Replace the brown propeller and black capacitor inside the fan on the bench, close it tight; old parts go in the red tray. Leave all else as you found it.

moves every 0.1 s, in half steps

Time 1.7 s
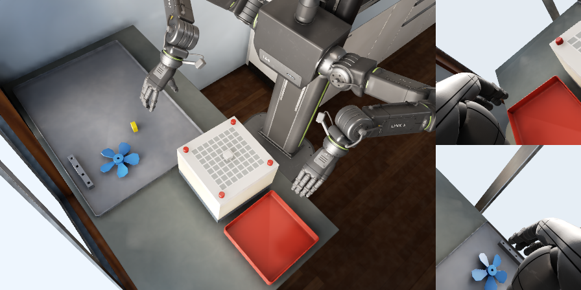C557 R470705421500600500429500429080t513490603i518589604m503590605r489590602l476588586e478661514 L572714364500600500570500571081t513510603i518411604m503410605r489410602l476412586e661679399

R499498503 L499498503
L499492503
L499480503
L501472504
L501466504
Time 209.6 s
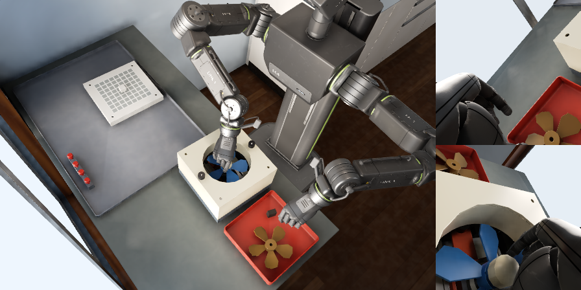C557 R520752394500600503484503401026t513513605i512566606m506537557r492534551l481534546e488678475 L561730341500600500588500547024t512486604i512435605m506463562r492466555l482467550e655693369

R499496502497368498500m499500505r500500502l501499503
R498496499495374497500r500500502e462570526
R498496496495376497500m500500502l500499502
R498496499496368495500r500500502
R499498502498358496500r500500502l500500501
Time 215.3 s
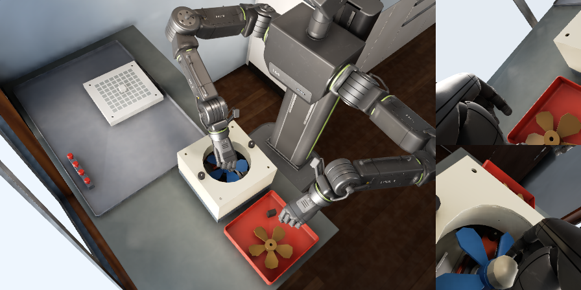C557 R520752394498600502551503414025t512513604i512566605m506536562r491534555l482532549e482687480 L562730341500600500588500547024t512486604i512435605m506463562r492466555l482467550e655693369

R499498502498360496500
R501498503499352494500e531594430
R502498504497362493500e549554417
R505496503497402493500
R505496503498446496500
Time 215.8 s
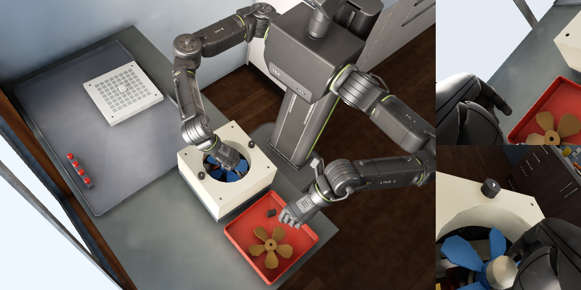C557 R520752394501600501598499482025t512513604i512566605m506536562r491534555l482533550e486704469 L562730341500600500588500547024t512486604i512435605m506463562r492466555l482467550e655692369

hold
hold
hold
Rt500501500i500498500
Rt500507500i500495500
Rt500510500i500495500
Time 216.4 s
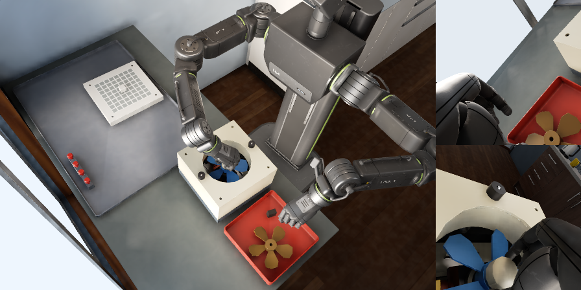C557 R520752394501600501599499487022t513515604i512564605m506536562r491534555l482533550e487704467 L562730341500600500588500547024t512486604i512435605m506463562r492466555l482467550e655692369

Rt500504500i500494500
Rt500498500i500494500
Rt501503499i501496499
Rt501510498i502492498m500500499r500500499l500500499
Rt501515497i502487496m500500497r500500497l501500498
Rt501515496i502486496
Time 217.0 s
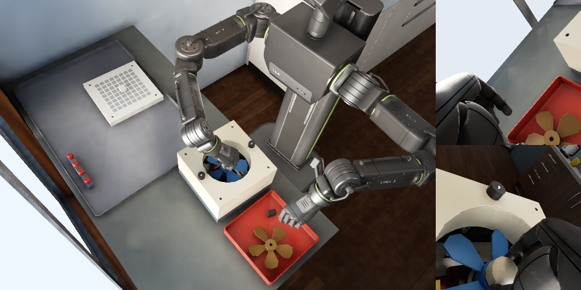C557 R520752394501600501599500487015t513519604i513558605m506536560r491534553l482533548e487704467 L561730341500600500588500547024t512486604i512435605m506463562r492466555l482467550e655692369

R500500504499532502500i502486496m500500497r500500498l501501498
R499500502501578503500t501515497m500500497r500500498l501500498e466474552
R498498503501620503500r500500498l500500498
R498498503500642500500m500500497r500500498l500500498e468414572
R501498503497640498500e492382552
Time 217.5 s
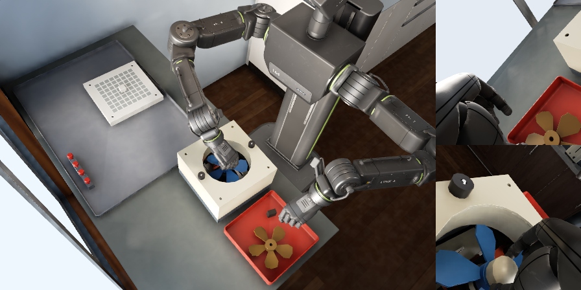C557 R520752394498600502574503432015t512520604i514559605m506537556r492534550l482533545e482697476 L562730341500600500588500547024t512486604i512435605m506463562r492466555l482467550e655693369

R502498504495626497500t502514497m500500498r500501498l500501498e529350521
R502498504497614498500
R501500506498604499500t503515496m500501498r500501498e583356475
R500500507499602497500e560416474
R501500506498600499500e522484481
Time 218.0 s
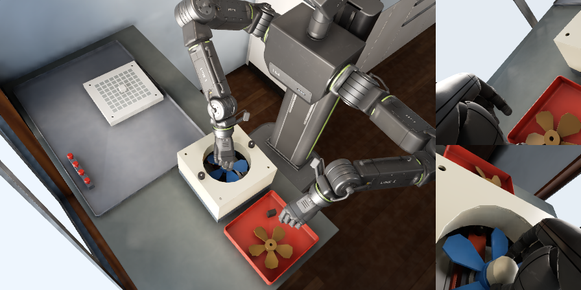C557 R520752394500600502506502400015t512520604i513559605m506537553r492535548l482534544e492670476 L562730341500600500588500547024t512486604i512435605m506463562r492466555l482467550e655693369

R501498503497612501500e495538475
R499498502496628502500e503550454
R499498502498642503500t504512497i501485497r500501499l500501499
R500498500498650503500e567510415
R502498501499652502500
